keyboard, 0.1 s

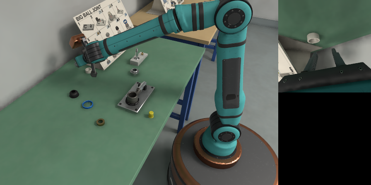R -297 629 970, -52 62 59, -75 0 -66, 47. Camera 1506, 0 65 76, 100 -1 0

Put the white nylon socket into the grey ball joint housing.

> d7 f3 s2
